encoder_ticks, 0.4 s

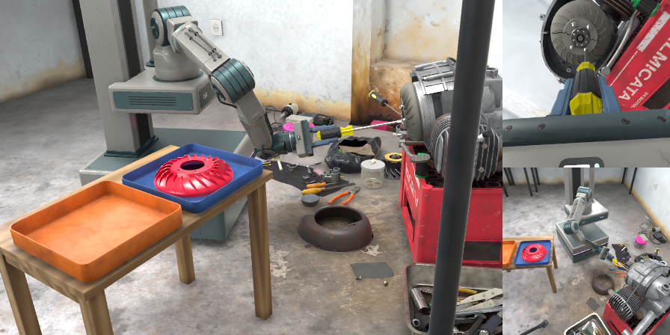R joints 46 101 29 110 -57 -94 13, 567 -9 334, 98 12 18, 22 -55 -80, 31. Torso joints 124. Base. Camera 746 -1589 952, -25 87 -42, 97 25 -6
2577,3195,2379,3304,1404,983,2193,31,124,0,0,2048

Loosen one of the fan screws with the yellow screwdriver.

2474,3143,2306,3303,1497,890,1682,21,125,0,0,2048
